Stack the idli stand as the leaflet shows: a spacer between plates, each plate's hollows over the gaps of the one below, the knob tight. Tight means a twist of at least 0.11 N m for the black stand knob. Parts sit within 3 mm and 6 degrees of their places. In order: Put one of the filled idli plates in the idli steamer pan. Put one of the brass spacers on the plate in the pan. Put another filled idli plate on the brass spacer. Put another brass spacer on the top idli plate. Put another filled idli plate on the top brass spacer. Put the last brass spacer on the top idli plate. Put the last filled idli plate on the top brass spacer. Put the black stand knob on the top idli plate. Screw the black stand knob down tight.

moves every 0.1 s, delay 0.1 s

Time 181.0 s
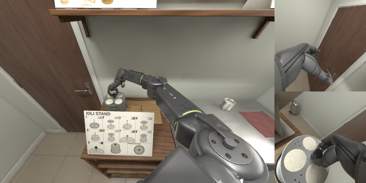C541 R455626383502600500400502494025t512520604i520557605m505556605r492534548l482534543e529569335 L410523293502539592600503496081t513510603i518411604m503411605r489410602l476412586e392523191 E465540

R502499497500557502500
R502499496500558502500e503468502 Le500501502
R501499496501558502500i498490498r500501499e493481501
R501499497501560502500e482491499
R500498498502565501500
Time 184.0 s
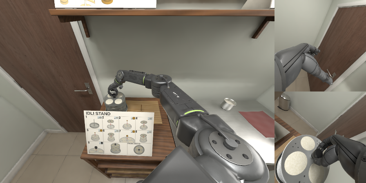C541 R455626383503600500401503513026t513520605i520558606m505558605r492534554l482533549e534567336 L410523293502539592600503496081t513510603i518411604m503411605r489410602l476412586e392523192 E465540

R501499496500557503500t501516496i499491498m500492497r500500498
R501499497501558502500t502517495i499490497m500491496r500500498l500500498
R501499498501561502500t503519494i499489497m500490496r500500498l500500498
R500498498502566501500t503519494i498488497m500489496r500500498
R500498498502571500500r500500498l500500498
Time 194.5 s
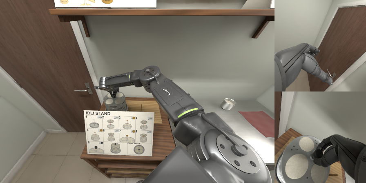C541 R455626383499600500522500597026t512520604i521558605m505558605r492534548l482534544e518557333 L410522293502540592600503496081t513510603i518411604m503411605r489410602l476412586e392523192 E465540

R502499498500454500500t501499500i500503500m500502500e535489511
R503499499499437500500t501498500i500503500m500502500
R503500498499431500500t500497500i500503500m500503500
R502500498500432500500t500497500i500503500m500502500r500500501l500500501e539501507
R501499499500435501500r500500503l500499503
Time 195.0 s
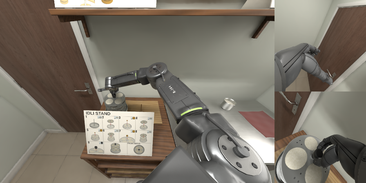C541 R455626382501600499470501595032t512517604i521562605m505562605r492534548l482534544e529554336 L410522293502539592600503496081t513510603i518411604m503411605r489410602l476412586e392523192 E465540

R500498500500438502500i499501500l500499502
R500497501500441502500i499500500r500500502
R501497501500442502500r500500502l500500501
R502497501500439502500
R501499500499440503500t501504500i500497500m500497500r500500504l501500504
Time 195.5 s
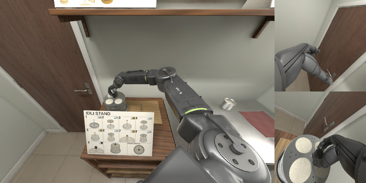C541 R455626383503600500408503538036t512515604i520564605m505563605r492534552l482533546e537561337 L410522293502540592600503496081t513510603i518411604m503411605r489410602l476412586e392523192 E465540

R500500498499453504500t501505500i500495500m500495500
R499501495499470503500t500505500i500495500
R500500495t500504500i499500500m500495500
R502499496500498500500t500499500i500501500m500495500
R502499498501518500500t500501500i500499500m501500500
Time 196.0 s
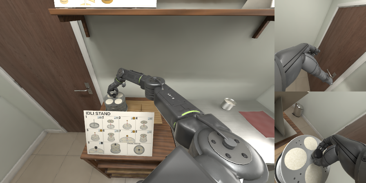C541 R455626383500600500402500480028t512518605i520560605m505558605r492534556l482533550e524570334 L410522293502540592600503496081t513510603i518411604m503411605r489410602l476412586e392523191 E465540

R502499499501536499500t501510498i500494499m500497498r500500499l500500499
R502499498501549500500t502518495i499491498m500493497r500500497l500500498e543479510
R502498497501555501500t502522493i499489497m499490496
R501499496500557502500t502520494l501500498
R501499496500558502500i499488497m500489496r500500498l501500498e501471502
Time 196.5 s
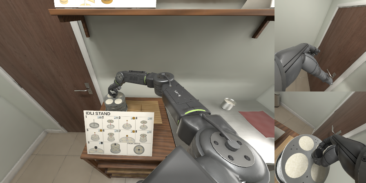C541 R455626383503600501404503527025t513521604i520559605m505558605r492534553l482533548e536564337 L410522293502540592600503496081t513510603i518411604m503411605r489410602l476412586e392523191 E465540

R500498497500558502500r500500498e491483500
R500498497501561502500r500500498l500500498
R500498498502566501500e466497495
R500498498503570500500t504519494r500500498l500500498
R500498498502573500500e441503486
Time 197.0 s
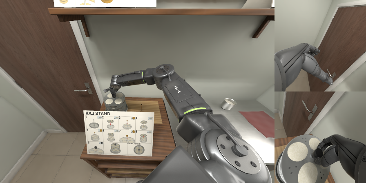C541 R455626382501600498456502590025t512521604i521559605m505558605r492533551l482533546e533556337 L410522293502540592600503496081t513510603i518411604m503411605r489410602l476412586e392523191 E465540

R500498498502563500500t501510498i499494499m500494499
R500498498502544499500t499500500i500501500m500501500r500500501l500500501e455503485
R500498498501512499500
R501498499501476499500t501499500i500502500m500502500
R502498499500449500500t501499500i500502500m500502500e540488512
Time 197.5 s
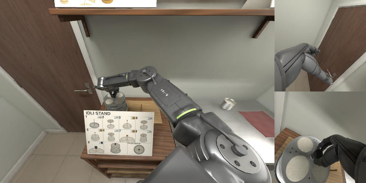C541 R455626383500600500528500596028t511519604i521560605m506560605r492533550l482533545e516557332 L410522293502540592600503496081t513510603i518411604m503411605r489410602l476412586e392523192 E465540

R503499498500434500500t501498500i500503500m500502500
R503499498499431500500t500497500m500503500
R503499498499432500500
R501499499500436501500r500500502l500500501
R501498500500439502500i499501500r500501503
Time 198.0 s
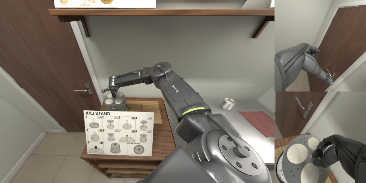C541 R455626382502600499449502586035t512516605i521563605m506563605r492533551l482533546e532555337 L410522293502539592600503496081t513510603i518411604m503411605r489410602l476412586e392523192 E465540

R501498501501442502500l500500501
R501497501501441502500r500500502l500500501
R501498501500438502500r500500502l500500501
R500499499499442503500t501505500i500496500m500495500l500500503
R500500497499456503500i500495500
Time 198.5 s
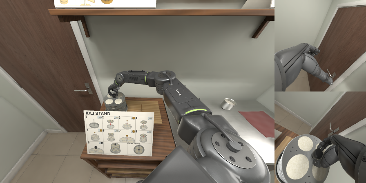C541 R455626383503600501402503519036t512515605i520564605m506564605r492534554l482533547e535565337 L410522293502540592600503496081t513510603i518411604m503411605r489410602l476412586e392523192 E465540

R499500495499473503500t501505500i500495500m500495500
Rt500505500i500501500m500499500
Rt500505499i500498500m500497499
Rt501514497i499494499m500494498r500500498l501500498
Rt502521493i499490497m499490496
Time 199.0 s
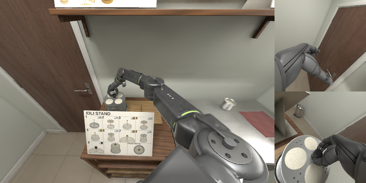C541 R455626383500600500402500479028t512519605i520560605m505559606r492534555l482533550e523570333 L410522293502540592600503496081t513510603i518411604m503411605r489410602l476412586e392523191 E465540

Rr500500498
R501499498t503521493i499490497m500488496r500500498l501500498
Ri499490498r500500498
R501499498501507500500r500500498l500500498
R501499499501523499500r500500498l500500498
R502499498501539499500e544486511
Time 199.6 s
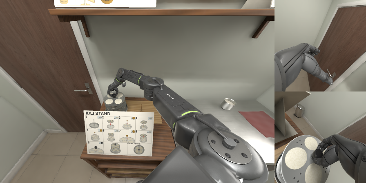C541 R455626383500600500402500480025t513520604i521558605m506558605r492534551l483533546e524570334 L410522293502540592600503496081t513510603i518411604m503411605r489410602l476412586e392523191 E465540

R502499498500550500500m499490497r499500498l500501498
R502499497500555502500
R501499497500556502500
R501500496500556502500t501521493m500489496r500501499l500501499
R501499497500557502500e489484500
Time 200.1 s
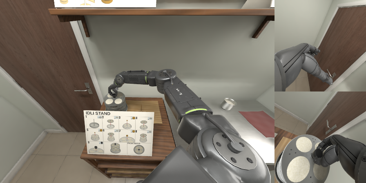C541 R455626383502600500410502544025t513521604i521558605m505558605r491534549l482534544e538561337 L410522293502540592600503496081t513510603i518411604m503411605r489410602l476412586e392523192 E465540

R501499498501561501500
R501499499502567500500
R501499499502571500500t503520494r500501499e450502492
R501499499502573500500t503519495e439502486
R500499498502561499500t501509498i499495499m499494498
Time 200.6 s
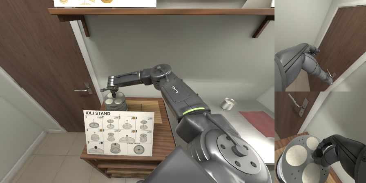C541 R455626383500600498476501597025t512521604i521558605m506558605r492535548l482535543e529556336 L410522293502540592600503496081t513510603i518411604m503411605r489410602l476412586e392523191 E465540

R500499498501542499500t499500500i500501500m500501500r500499501
R501499498501510499500e485500495 Le499501501
R502499499500477499500t501499500i500502500m500502500
R503499499500452499500t502498500i500502500m500502500
R503499499500439500500t501497500i500504500m500503500e545493513
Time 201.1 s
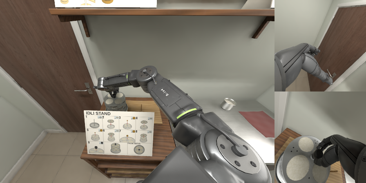C541 R455626383500600500520500598028t511519604i521560605m506561606r492534548l482535543e518556333 L410522293502540592600503496081t513510603i518411604m503411605r489410602l476412586e392523192 E465540

R502499498500435500500t500496500m500503500r500500502l500498502
R502499498499434501500t500497500i499502500r500500503l500499504
R501499499500435501500
R501498500500439502500l500500502
R501498501501446502500t501505500i500496500m500495500r500499505l501499504
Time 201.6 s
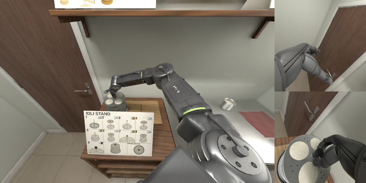C541 R455627382502600499437502578036t512515604i520563605m506564606r492534551l482534546e534556337 L410523293502540592600503496081t513510603i518411604m503411605r489410602l476412586e392524192 E465540

R501497502501461503500i500495500
R501498501501476502500i500495500m500494500r500500503
R501498499500488502500t500504500i500495500m500500499
R501498498500495501500t500502500i499499500m500498499
R501499498t500510498i499496499m500494498r500500499l500501499
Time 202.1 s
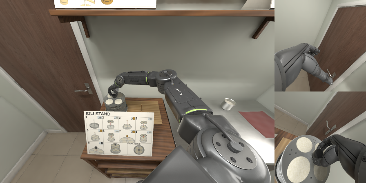C541 R455627382500600500407500536028t513519605i520559606m506560606r492534555l482532550e538563337 L410523293502540592600503496081t513510603i518411604m503411605r489410602l476412586e392524191 E465540

Rt500515496i499493498m499491498r500500497l500500498
Rt500514496
Rt500514496i499492498m500492498l501500498
Rr500500498l501500498
Rr500500498
R500499500r500500498l500500498
hold
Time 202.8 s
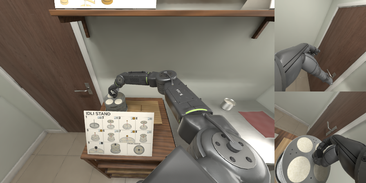C541 R455627382500600500406500534026t513521604i520558605m506559605r492534551l483533547e538563337 L410523293502540592600503496081t513510603i518411604m503411605r489410602l476412586e392524192 E465540

Rr500500498l500500498
Rt500517495m499492497r500500498
R501499500t500519495i499491498m499491497l500501498
Rt500521494i499490498m499490497r500501498
Rt501522493i499490497
R501499500500510500500l500501499e497491501
R501499500500524500500t500523493m500490496r499501499
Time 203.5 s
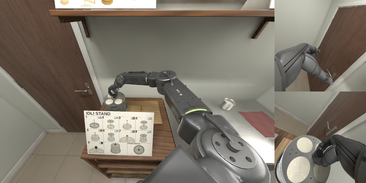C541 R455627383500600500406500534025t513520604i520557605m505558605r492534548l482534544e538564338 L410523293502539592600503496081t513510603i518411604m503411605r489410602l476412586e392524192 E465540

R501498500500536500500
R501499500500542500500r499501500l500501500
R501499500501544500500
R501498500501545500500t504522493r500501500
R501498500501545500500e475490495
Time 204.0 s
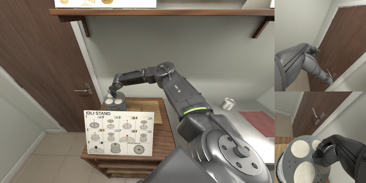C541 R455627383501600499435501576024t510521604i521557605m505559605r491535547l482535543e535555338 L410522293502539592600503496081t513510603i518411604m503411605r489410602l476412586e392523192 E465540

R502498500501545501500
R502498500501535501500
R502498500501522500500t506522493
hold
Rt508522493
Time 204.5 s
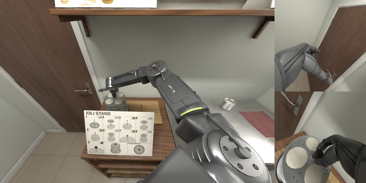C541 R455626383500600500478500598024t509521604i521556605m505559605r491536547l482535543e527552336 L410522293502540592600503496081t513510603i518411604m503411605r489410602l476412586e392523192 E465540

hold
hold
R502498500500510501500
R502498500500519501500
R502498499500527500500t508523492i497490497
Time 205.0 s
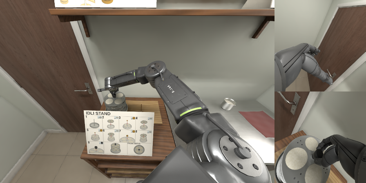C541 R455626383500600500485500599024t510521604i521556605m505559605r491536547l482535543e526553335 L410522293502540592600503496081t513510603i518411604m503411605r489410602l476412586e392523192 E465540

R502498499500528500500
R501498498500521500500
hold
Rt510522492m500488496
hold
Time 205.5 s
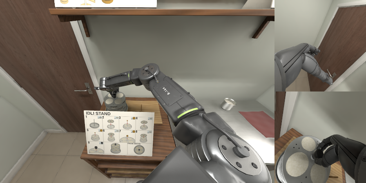C541 R455626383500600500513500599024t509522604i521557605m505559605r491536547l482535543e519554333 L410522293502540592600503496081t513510603i518411604m503411605r489410602l476412586e392523191 E465540

R502498499
hold
Rt506511498i499495499m499494499
R502497499t499500500i500500501m499500500
Rt500499500i500501500m500501500
R502497499t500499500i500501500m500501500
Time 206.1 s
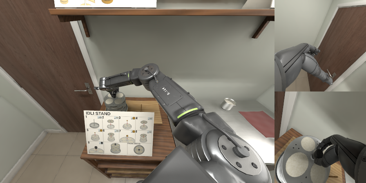C541 R455626383500600500514500599027t509520604i521558606m505560606r491536547l482535543e519555333 L410522293502540592600503496081t513510603i518411604m503411605r489410602l476412586e392523191 E465540

R503489499t501501499i500499499m501499499e499492499
R504477499t501500500i500500499m500500499
R516472499501502502500t501493500i499506500m500506500r500499501l500499501
R534477498502504506500t501488500i499513500m500512500r500499504l500500502
R552486498502506509500t502484500i499517500m500516500r500499503l500499503
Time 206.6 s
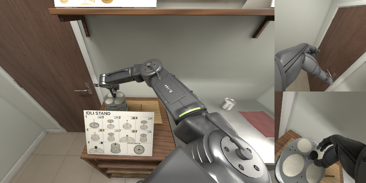C541 R457619383499600501515500599035t510516604i521562605m506564605r492535548l482535543e521550334 L410522293502539592600503496081t513510603i518411604m503411605r489410602l476412586e392523192 E465540

R563493498502508511500t502484500i500516500m500515500r500499506l501498505
R567497498502508512500i500510500m499509500r500499504e571492504
R567499498503508512500t501495500r500499504l500500501
R565500497503508512500r500500502l500500502
R564501496502508512500e570512490
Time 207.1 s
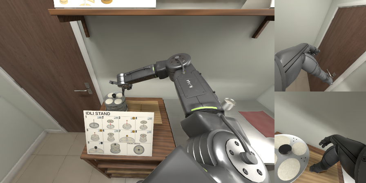C541 R481617383483598506525499597070t513498604i520580605m505581605r492533555l482533548e547545337 L410522293502540592600503496081t513510603i518411604m503411605r489410602l476412586e391523191 E465540

R557500497502507510500l500500501e563516487
R547500497502506508500e552515486
R533499498502504506500e534510489
Rl501500501e519504493
R507500499
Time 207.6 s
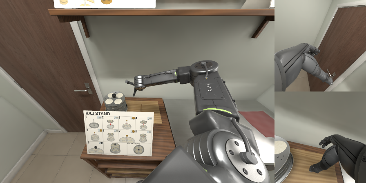C541 R500617384471595511533500594070t513498604i520581605m505581605r492534555l482533550e571550333 L410522293502540592600503496081t513510603i518411604m503411605r489410602l476412586e391523192 E465540

R502500499
hold
hold
hold
hold
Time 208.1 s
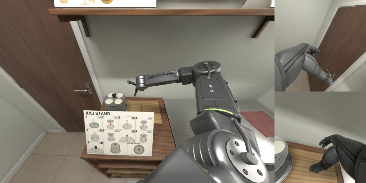C541 R502617384471595511534500594070t513498604i520581605m505581605r492534555l482533550e574550332 L410522293502540592600503496081t513510603i518411604m503411605r489410602l476412586e392523192 E465540

hold
hold
hold
hold
hold
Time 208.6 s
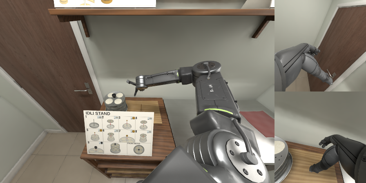C541 R501617384471595511534500594070t513498604i520581605m505581605r492534555l482533550e574550332 L410522293502540592600503496081t513510603i518411604m503411605r489410602l476412586e392523192 E465540

hold
hold
hold
hold
hold
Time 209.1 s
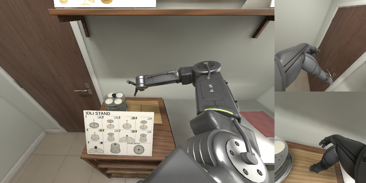C541 R501617384471595511534500594070t513498604i520581605m505581605r492534555l482533550e574550332 L410522293502540592600503496081t513510603i518411604m503411605r489410602l476412586e392523192 E465540

done
